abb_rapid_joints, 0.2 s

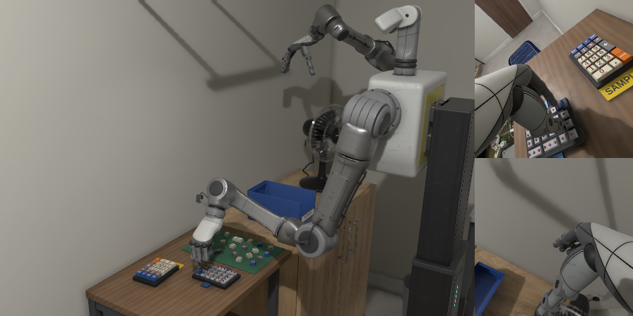R joints 76 77 -35 135 83 -101 76, 535 -257 1382, 0 0 -100, 100 -6 0, 104, tips 9 -10 133, 25 112 135, 7 113 135, -11 113 131. L joints 11 7 -3 94 -24 -107 90, 516 390 852, 0 -11 -99, 5 -99 11, 12, tips 15 -31 134, 17 -71 135, 7 -47 79, -11 -44 71. Torso joints 860. Base. Camera -365 1536 1647, 52 -80 -30, -83 -55 1
T_ROB_R: MoveAbsJ [75.8,76.7,-34.7,134.6,83.1,-101.3,75.6], vmax, fine, tool0;
T_ROB_R: g_MoveTo 103.7;
T_ROB_R: Set_thumb [8.8,-10.0,133.1];
T_ROB_R: Set_index [24.9,112.3,134.9];
T_ROB_R: Set_middle [6.5,112.7,135.3];
T_ROB_R: Set_ring [-11.4,113.2,131.3];
T_ROB_L: MoveAbsJ [11.1,7.1,-2.5,94.4,-23.9,-107.2,90.4], vmax, fine, tool0;
T_ROB_L: g_MoveTo 12.0;
T_ROB_L: Set_thumb [15.3,-30.5,134.2];
T_ROB_L: Set_index [16.7,-70.8,135.4];
T_ROB_L: Set_middle [6.7,-46.7,79.3];
T_ROB_L: Set_ring [-10.9,-43.5,70.9];
Set_torso [860.1];
Set_base [0.0,0.0,0.0];

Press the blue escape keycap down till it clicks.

T_ROB_R: Set_thumb [8.8,-9.9,133.1];
T_ROB_R: Set_index [24.9,112.2,134.9];
T_ROB_R: Set_middle [6.5,112.7,135.4];
T_ROB_R: Set_ring [-11.4,113.0,131.4];
T_ROB_L: MoveAbsJ [10.9,7.0,-2.6,93.4,-24.0,-106.3,90.9], vmax, fine, tool0;
T_ROB_L: g_MoveTo 11.6;
T_ROB_L: Set_thumb [15.7,-30.2,134.0];
T_ROB_L: Set_index [16.5,-70.3,135.3];
T_ROB_L: Set_middle [6.6,-47.1,80.0];
T_ROB_L: Set_ring [-10.9,-43.5,70.6];
Set_base [-0.1,0.0,0.0];
